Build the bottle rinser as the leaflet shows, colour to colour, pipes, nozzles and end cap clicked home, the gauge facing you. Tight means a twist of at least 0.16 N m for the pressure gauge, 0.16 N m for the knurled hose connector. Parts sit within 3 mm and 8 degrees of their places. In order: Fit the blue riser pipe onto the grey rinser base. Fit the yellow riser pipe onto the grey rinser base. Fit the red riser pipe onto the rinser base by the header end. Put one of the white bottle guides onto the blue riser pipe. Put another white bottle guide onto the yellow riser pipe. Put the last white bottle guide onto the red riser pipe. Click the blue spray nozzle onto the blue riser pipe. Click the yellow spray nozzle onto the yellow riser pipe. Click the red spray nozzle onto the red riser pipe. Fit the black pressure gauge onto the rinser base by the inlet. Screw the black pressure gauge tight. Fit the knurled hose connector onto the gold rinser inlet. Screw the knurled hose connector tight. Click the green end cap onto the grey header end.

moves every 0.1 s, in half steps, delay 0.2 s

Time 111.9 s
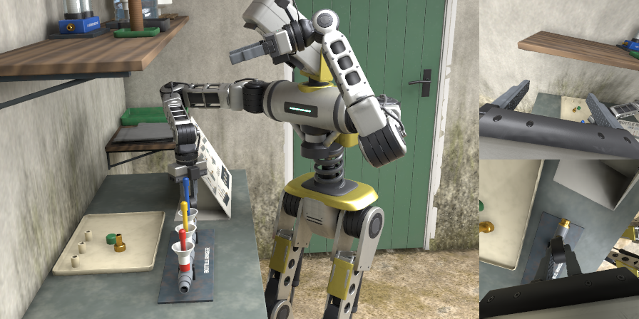C518 R457655622500600500582500557021e441585691 L494537548404528497498505600110e573580517

R500500500500500500540
R500500500500500500540
R500502500500500500527
hold
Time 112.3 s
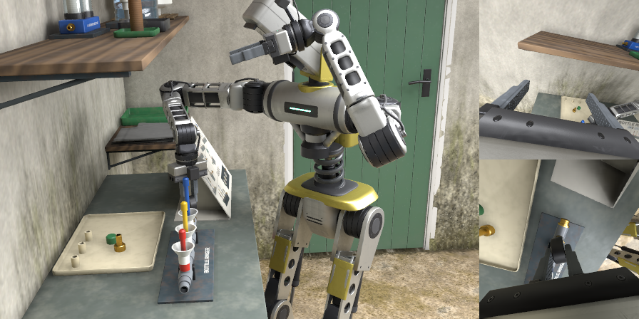C518 R457655622500600500583500556054e441585691 L494537548404528497498505600110e573580517

R500500500
hold
R500500500500492500500
R500500500500456500500
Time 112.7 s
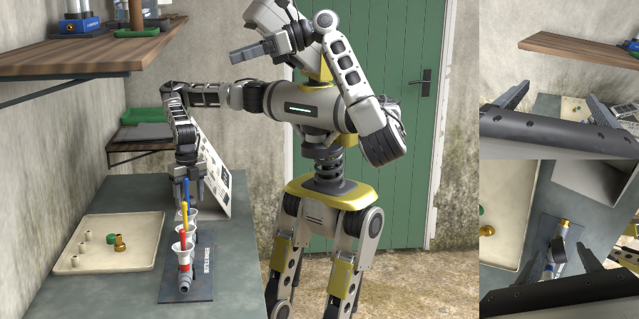C518 R457656622500600500583500556066e441585691 L494537548404528497498505600110e573580517

R500500500500418500500
R500500500500400500500
R500500500500396500500
R500500500500394500500
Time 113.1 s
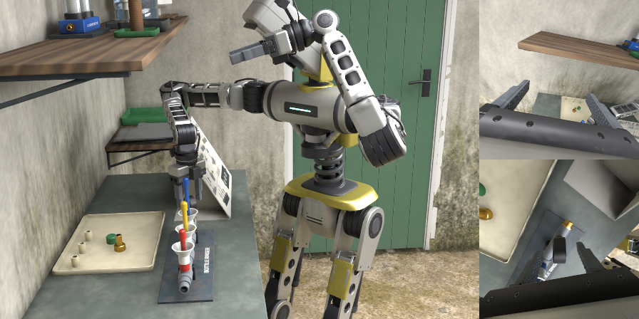C518 R457656622500600500553500585066e441585691 L494537548404528497498505600110e573580517

R500500500500394500500e499494498
R500500500500396500500
R500500500500396500500
R500500500500396500500
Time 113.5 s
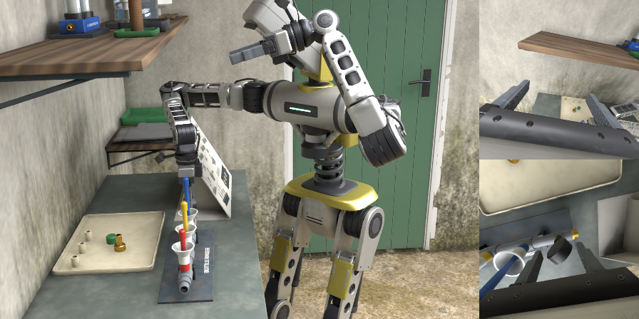C518 R457656622500600500477500597066e441584690 L494537548404528497498505600110e573580517

R500500500500396500500
R500500500500396500500e498494499
R500500500498396499500
R500500500498396499500
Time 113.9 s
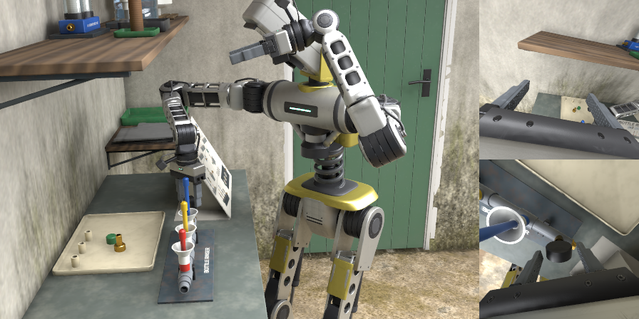C518 R457656622500600500415500553066e441584690 L494537548404528497498505600110e573580517

R500500500500396500500
R500500500500394500500e497494497
R500500500500394500500
R500500500499396502500
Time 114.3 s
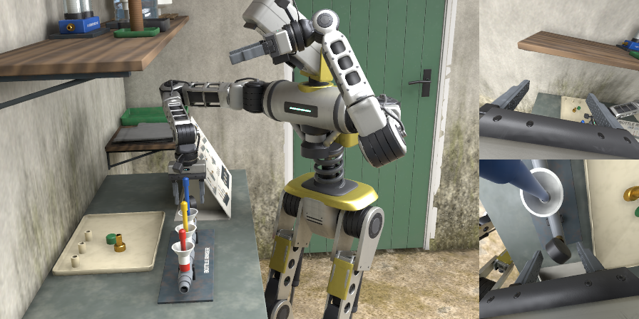C518 R457656622500600500403500477066e441584690 L494537548404528497498505600110e573580517

R500500500500396500500
R500500500500396500500e500494500 Le500502500
R500500500500396500500
R500500500500396500500
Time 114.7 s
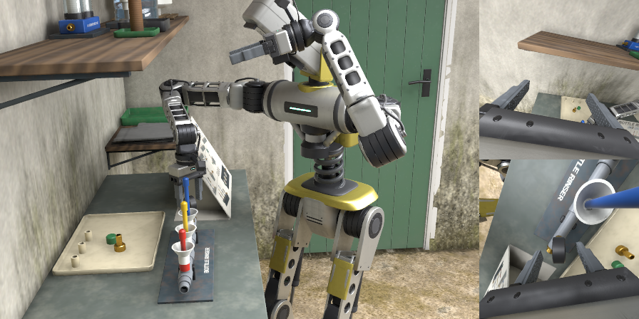C518 R457656622500600500447500415066e441583690 L494537548404528497498505600110e573580517

R500500500500396500500
R500500500500396500500
R500500500500402500500e501494498
R500500500500438500500
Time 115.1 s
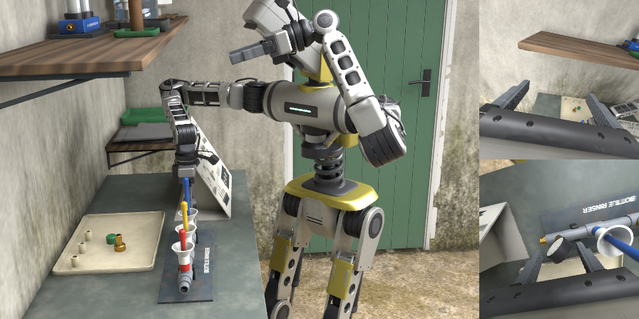C518 R457656622500600500523500403066e441583690 L494537548404528497498505600110e573580517

hold
hold
hold
R500500500500500500460
